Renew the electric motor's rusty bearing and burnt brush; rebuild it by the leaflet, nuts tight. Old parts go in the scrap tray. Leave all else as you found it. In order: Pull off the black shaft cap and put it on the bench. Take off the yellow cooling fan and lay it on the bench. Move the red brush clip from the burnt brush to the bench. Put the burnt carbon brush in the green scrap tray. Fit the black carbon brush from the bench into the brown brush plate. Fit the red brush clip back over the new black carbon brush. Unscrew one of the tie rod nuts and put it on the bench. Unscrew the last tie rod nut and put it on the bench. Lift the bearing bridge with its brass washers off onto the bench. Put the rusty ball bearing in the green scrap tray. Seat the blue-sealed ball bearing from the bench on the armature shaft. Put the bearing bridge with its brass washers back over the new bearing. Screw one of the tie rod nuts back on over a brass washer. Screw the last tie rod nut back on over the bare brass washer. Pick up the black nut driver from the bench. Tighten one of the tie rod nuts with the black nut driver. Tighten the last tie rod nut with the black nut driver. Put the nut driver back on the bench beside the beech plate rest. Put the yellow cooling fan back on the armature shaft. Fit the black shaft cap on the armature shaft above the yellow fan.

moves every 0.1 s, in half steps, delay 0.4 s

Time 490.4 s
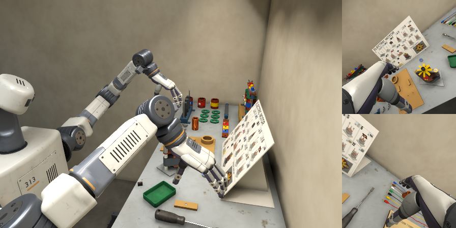C523 R516602372500600500597500476096t515488623i521606624m504606625r487607622l472604602e441581317 L494594498500600500403500524096t515512623i521394624m504394625r487393622l472396602e418599539

hold
R500498500 L500498500
R500492500e500492500 L500492500e500492500
R500484500e500484500 L500484500e500484500
R500476500e500476500 L500476500e500476500
R500470500e500470500 L500470500e500470500
R500462500e500462500 L500462500e500462500
R500454500e500456500 L500454500e500454500
R500448500e499450502 L500448500e498448499
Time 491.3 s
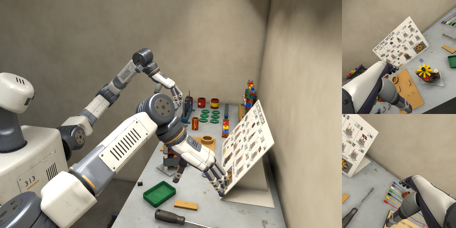C523 R516600372500600500597500476096t515488623i521606624m504606625r487607622l472604602e441578317 L494592498500600500403500524096t515512623i521394624m504394625r487393622l472396602e418596539

R500444500e499448504 L500444500e498444499
R500450500e499452502 L500450500e498450499
R500456500e500456500 L500456500e500456500
R500460500e501458498 L500460500e500460500
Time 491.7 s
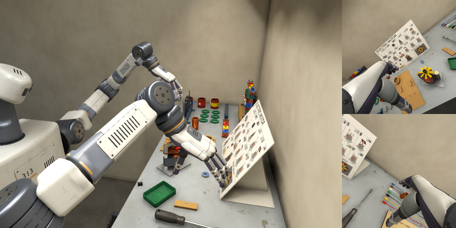C523 R516592372500600500597500476096t515488623i521606624m504606625r487607622l472604602e441569318 L494584498500600500403500524096t515512623i521394624m504394625r487393622l472396602e418586539

R500458500e500458500 L500458500e500458500
R500458500e500458500 L500458500e500458500
R500456500e500458500 L500456500e500458500
R500454500e500456500 L500454500e500456500
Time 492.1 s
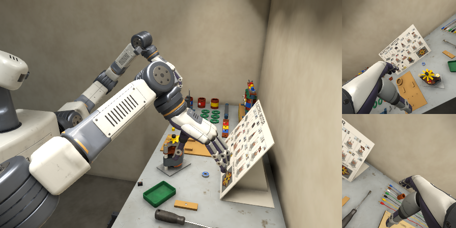C523 R516581372500600500597500476096t515488623i521606624m504606625r487607622l472604602e441560318 L494574498500600500403500524096t515512623i521394624m504394625r487393622l472396602e418577539

R500456500e500456500 L500456500e500456500
R500458500e500456500 L500458500e500458500
R500460500e500458500 L500460500e500460500
R500458500e500458500 L500460500e500460500
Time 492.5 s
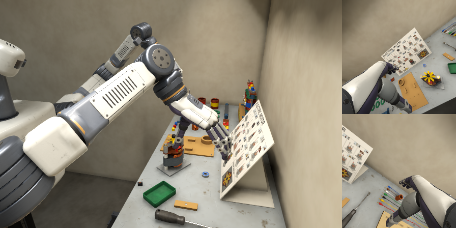C523 R516573372500600500597500476096t515488623i521606624m504606625r487607622l472604602e441551318 L494565498500600500403500524096t515512623i521394624m504394625r487393622l472396602e418568539

R500458500e500458500 L500460500e500460500
R500458500e500458500 L500458500e500458500
R500460500e500458500 L500458500e500458500
R500458500e500458500 L500458500e500458500
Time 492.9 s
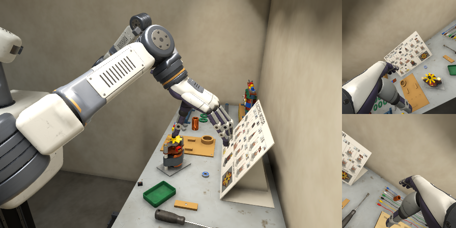C523 R516564372500600500597500476096t515488623i521606624m504606625r487607622l472604602e441542318 L494556498500600500403500524096t515512623i521394624m504394625r487393622l472396602e418559539

R500460500e500460500 L500460500e500460500
R500460500e500460500 L500460500e500460500
R500460500e500460500 L500460500e500460500
R500460500e500460500 L500460500e500460500
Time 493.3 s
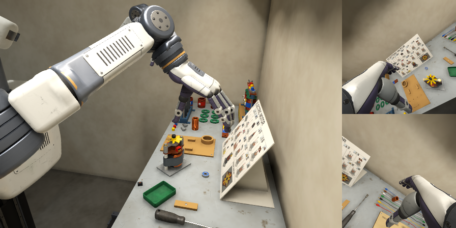C523 R516555372500600500597500476096t515488623i521606624m504606625r487607622l472604602e441534318 L494547498500600500403500524096t515512623i521394624m504394625r487393622l472396602e418551539

R500460500e500460500 L500460500e500460500
R500462500e501462498 L500462500e500462500
R500460500e500460500 L500460500e500460500
R500458500e500458500 L500458500e500458500
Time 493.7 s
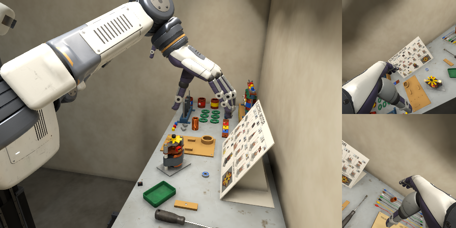C523 R516547372500600500597500476096t515488623i521606624m504606625r487607622l472604602e441526318 L494539498500600500403500524096t515512623i521394624m504394625r487393622l472396602e418542539

R500458500e500458500 L500456500e500458500
R500460500e500460500 L500460500e500460500
R500460500e500460500 L500462500e500462500
R500460500e500460500 L500462500e500462500
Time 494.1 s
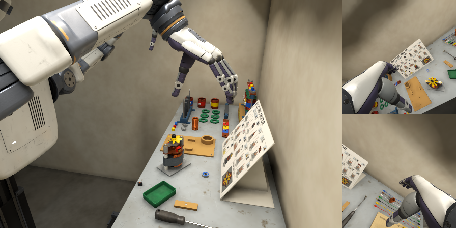C523 R516539372500600500597500476096t515488623i521606624m504606625r487607622l472604602e441517318 L494531498500600500403500524096t515512623i521394624m504394625r487393622l472396602e418534539

R500458500e500460500 L500458500e500460500
R500460500e500460500 L500460500e500458500
R500462500e500460500 L500460500e500460500
R500464500e501462498 L500464500e500464500
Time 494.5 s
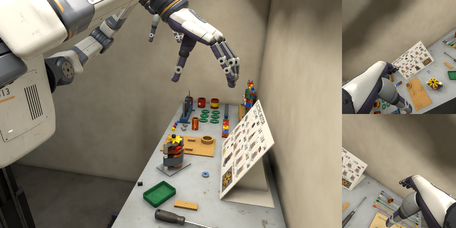C523 R516531372500600500597500476096t515488623i521606624m504606625r487607622l472604602e441509318 L494523498500600500403500524096t515512623i521394624m504394625r487393622l472396602e418526539

R500468500e501464496 L500468500e501468503
R500474500e501468496 L500474500e501476503
R500484500e501478498 L500482500e502484501
R500492500
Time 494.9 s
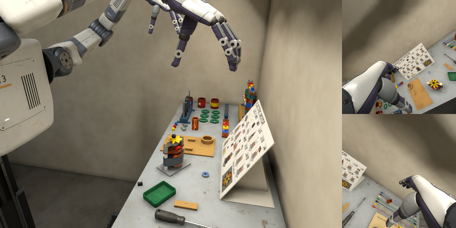C523 R516523372500600500597500476096t515488623i521606624m504606625r487607622l472604602e441501318 L494515498500600500403500524096t515512623i521394624m504394625r487393622l472396602e418518539

hold
hold
hold
B500501500
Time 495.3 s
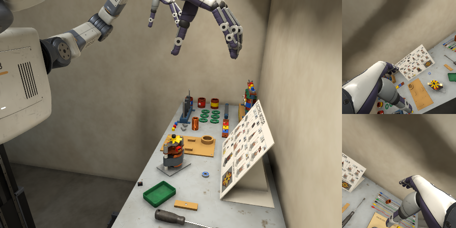C523 R516518372500600500597500476096t515488623i521606624m504606625r487607622l472604602e441497317 L494510498500600500403500524096t515512623i521394624m504394625r487393622l472396602e418514539

B500507500
B500517500
B500528500
B500539500
B500548500
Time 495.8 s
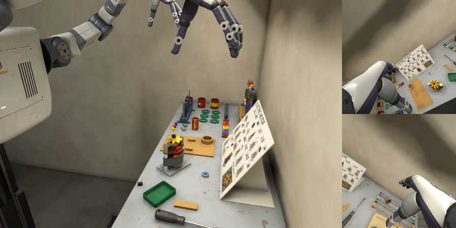C523 R516518372500600500597500476096t515488623i521606624m504606625r487607622l472604602e441497318 L494510498500600500403500524096t515512623i521394624m504394625r487393622l472396602e418514540

B500557499
B500562499
B500568499
B500570500
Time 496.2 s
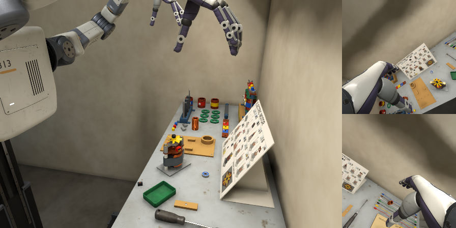C523 R519518383500600501597500476096t515488623i521606624m504606625r487607622l472604602e445497332 L497510509500600501403500524096t515512623i521394624m504394625r487393622l472396602e422514554

B499571500
B499571500
B500569499
B500564499
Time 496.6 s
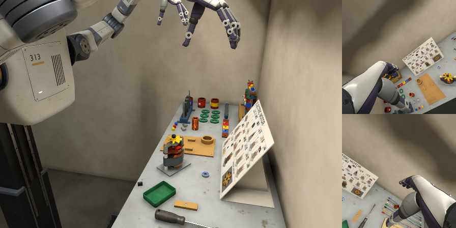C523 R525518409500600500597500476096t515488623i521606624m504606625r487607622l472604602e451497359 L503510535500600500403500524096t515512623i521394624m504394625r487393622l472396602e429514580

B500558500
B500551500
B500542500
B500531500
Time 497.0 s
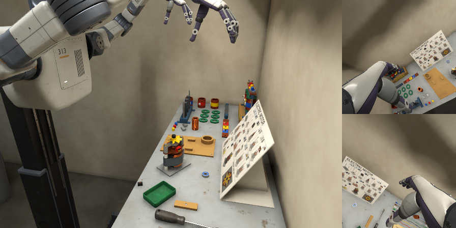C523 R532518438500600500597500476096t515488623i521606624m504606625r487607622l472604602e457497386 L510510564500600500403500524096t515512623i521394624m504394625r487393622l472396602e435514608

B500520500
B500510500
hold
hold
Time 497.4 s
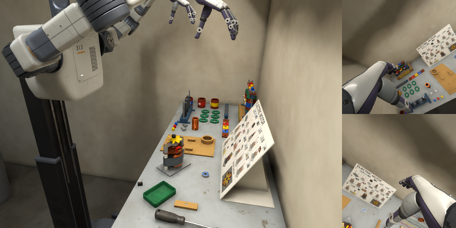C523 R537518457500600500597500476096t515488623i521606624m504606625r487607622l472604602e462497404 L516510584500600500403500524096t515512623i521394624m504394625r487393622l472396602e440514625

hold
hold
hold
hold
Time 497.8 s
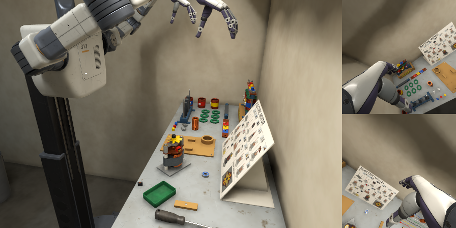C523 R538518461500600500597500476096t515488623i521606624m504606625r487607622l472604602e462497406 L516510587500600500403500524096t515512623i521394624m504394625r487393622l472396602e440514628

Lt511493502i500495498m500498500
Lt543468499i502485493m500490498r500495498l499499499
Lt559437483i504470481m500476494r498486495l496494496
Lt545415463i505471479m500462483r496472485l492487489
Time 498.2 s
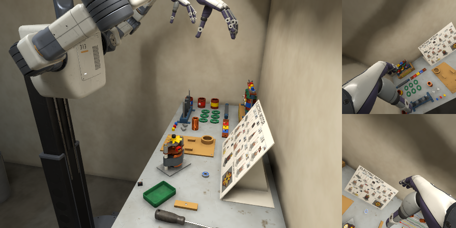C523 R538518460500600500597500476096t515488623i521606624m504606625r487607622l472604602e462497406 L516510586500600500403500524096t515512623i521394624m504394625r487393622l472396602e440514628

Lt501414453i504476479m500465480r496470480l491485487
Lt483444467i502489488m500483488l492487487
Lt484475485i501497497m501492492r499493494l495492492
Lt491494498i498505506m500501500
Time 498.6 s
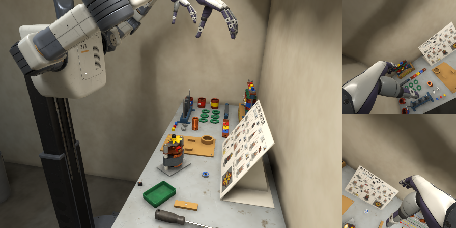C523 R538518460500600500597500476096t515488623i521606624m504606625r487607622l472604602e462497406 L516510586500600500403500524081t568470617i524372613m504376622r486383618l470394601e440514628

Lt496509507i492532522m499527516r500518513l499499498
Lt490523511i491565528m500581514r503562518l503532516
Lt481537509i494575518m502600476r506593488l512571505
Lt469544498i498559504m503573455r506578454l516576475
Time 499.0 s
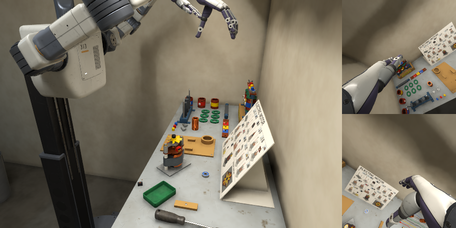C523 R538518460500600500597500476096t515488623i521606624m504606625r487607622l472604602e462497406 L516510587500600500403500524031t562400577i526359601m504349605r483359601l461380589e440514628

Lt473535493i499529497m502528460r504538449l511548458
Lt483521494i499511498l506514467
Lt493506496m500501494l503500487
Lt497502498i501504499m500500496r500500497l501500496
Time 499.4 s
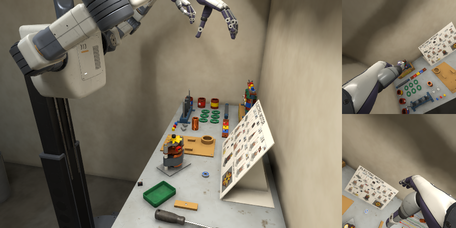C523 R538518460500600500597500476096t515488623i521606624m504606625r487607622l472604602e462497406 L516510586500600500403500524000t544427589i517429629m505445605r487441609l470432602e440514628

Ri499500500m500496500 Lt498502499i501504499l501499498
Ri497500500m500476497r500484501l500495502
Ri496500500m501449480r500456492l502471507 Ll500500499
Ri495500500m502445456r502438465l506442491
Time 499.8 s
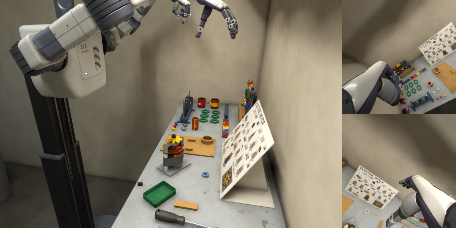C523 R538518460500600500597500476096t515488623i521606624m504606625r487607622l472604602e462497406 L516510586500600500403500524000t523454581i516448626m506456577r490460567l477462561e440514628

Rm502466456r503452448l507442463
Rm501488473r502478457l505467455
Rl501493467
Rm500499495r500500495l500500489
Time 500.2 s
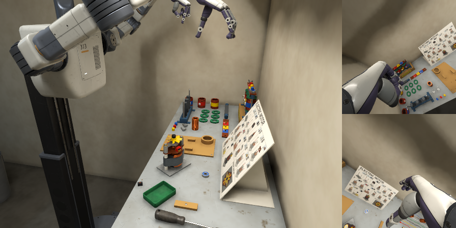C523 R538518460500600500597500476083t515488623i518605624m505567614r487575619l473586608e462497406 L516510586500600500403500524000t521456581i517452625m506456575r490460566l478461560e440514628

Rr500500498l501500498
Rr500500498l500500498
L500502500
Rr500500498l500500498 L504508500
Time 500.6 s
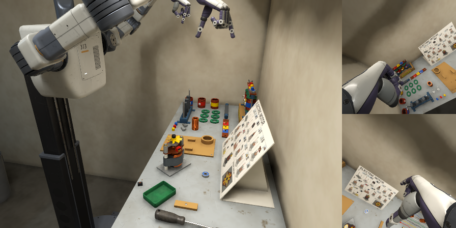C523 R538518460500600500597500476072t515488623i515605624m506544578r490539569l478539563e462497406 L516510586500600500403500524000t521456581i517452625m506456575r490460566l478461559e440514628

Rr500501499 L513518501503496499500
Rr500501499 L523534500505494498500
L532548499507492498500
L541564499508492497500
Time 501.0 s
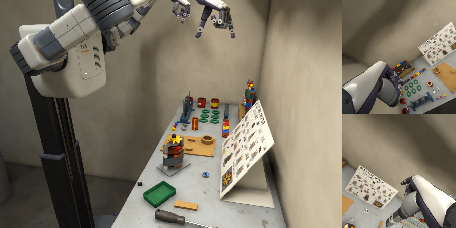C523 R538518460500600500597500476072t515488623i515605624m506544574r490539567l478539561e462497406 L516510586500600500403500524000t521456581i517452625m506456575r490460566l478461559e441515628

L544576495511492493500
L547590494514492492500
L545602487514494490500
L544616480515498489500
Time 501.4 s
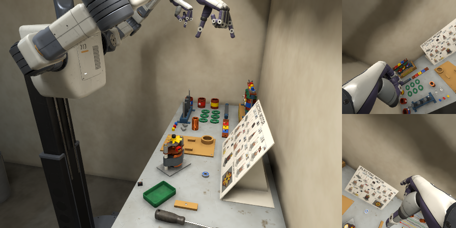C523 R538518460500600500597500476072t515488623i515605624m506544574r490540566l479539560e462497406 L521518586501600504402500520000t521456581i517452625m506456575r490460566l478461559e442517628

L538614467512506485500
L538576446508520473500
L537524424501536458500
L535484408499546446500
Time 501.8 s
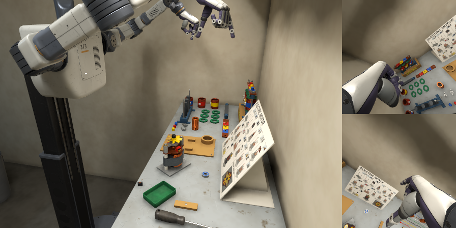C523 R538518460500600500597500476072t515488623i515605624m506544574r490540566l479539560e462497406 L531537585506599513401504516000t521456581i517452625m506456575r490460566l478461559e444524628

L524472398496550443500
L519492411496542449500e501566496
L519534434492526459500e502586490
L518572451490514470500e495592490
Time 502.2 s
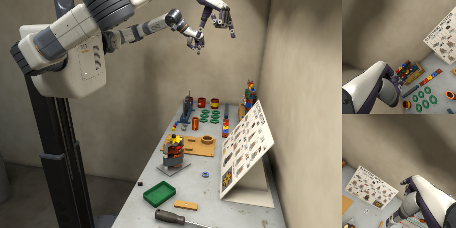C523 R538518460500600500597500476072t515488623i515605624m506544574r490540566l479539560e462497406 L540549573529594514408524532000t521456581i517452625m506456575r490460566l478461559e444532628

L516610474488500487500e494590483
L514640492489488500500e490588481
L503652497490482509500e490584477
L490652488492484510500e487580473
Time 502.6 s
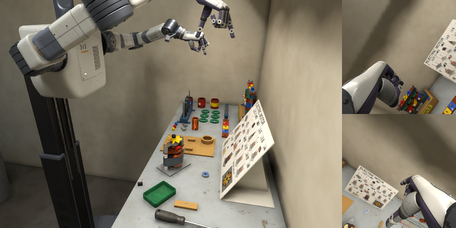C523 R538518460500600500597500476072t515488623i515605624m506544574r490540566l479539560e462497406 L545551556560580501431551551000t521456581i517452625m506456575r490460566l478461559e444546627

L478646473493486508500e484578470
L470638461492490505500e484572468
L462628449492494503500e482568468
L452618439492498503500e480566467
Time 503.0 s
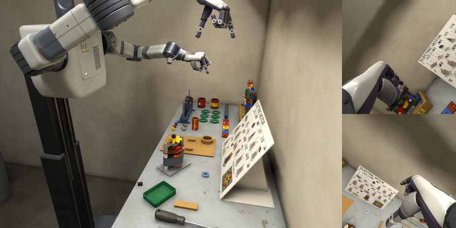C523 R538518460500600500597500476072t515488623i515605624m506544574r490540566l479539560e462497406 L547579554560580499427554542000t521456581i517452625m506456575r490460566l478461559e442563623

L446602433491500501500e479560464
L440592426489502500500e479554464
L437578423489506500500e479548466
L437564423490508498500e480544467
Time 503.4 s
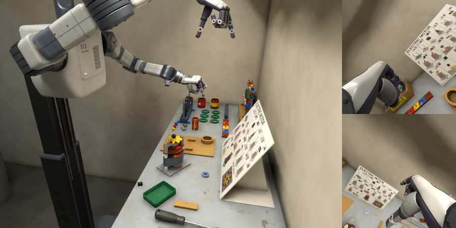C523 R538518460500600500597500476072t515488623i515605624m506544574r490540566l479539560e462497406 L540607545557582498423554534000t521456581i517452625m506456575r490460566l478461559e438578616

L439552425490508498500e480540469
L442542429490508498500e482534469
L446532434490508498500e485528473
L450524440490508498500e487524478
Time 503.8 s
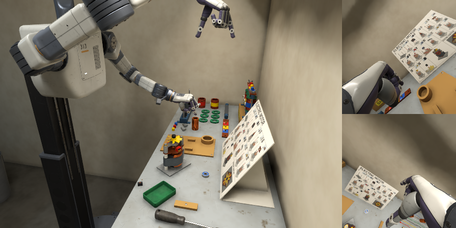C523 R538518460500600500597500476072t515488623i515605624m506544574r490540566l479539560e462497406 L528625529556582491423556532000t521456581i517452625m506456575r490460566l478461559e434588609

L457518449492508499500e488520481
L466512459492506499500e491516484
L473508469494506500500e493510489
L484506481e496506494
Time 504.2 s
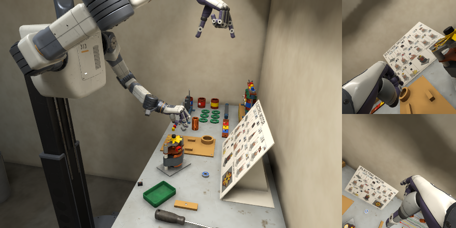C523 R538518460500600500597500476072t515488623i515605624m506544574r490540566l479539560e462497406 L516633515557580482426559532000t521456581i517452625m506456575r490460566l478461559e430595603

L493502491e497502497
Le498500499
L500500500
hold
